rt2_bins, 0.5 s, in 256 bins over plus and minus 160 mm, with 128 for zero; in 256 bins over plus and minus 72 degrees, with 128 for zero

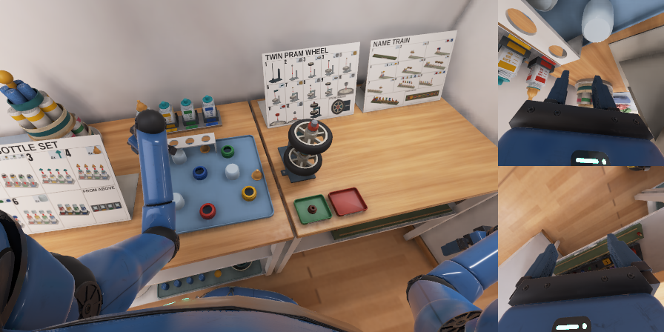R 367 -642 772, 0 0 -100, 0 100 0, 94. L 566 448 904, 27 55 -79, -90 43 -1, 44. Base. Head 7 55. Camera 102 9 1509, 57 7 -82, 12 -99 0

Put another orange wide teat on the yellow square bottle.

0 128 128 128 128 128 128 0 44 97 108 125 129 135 135 128 128 128 128 128
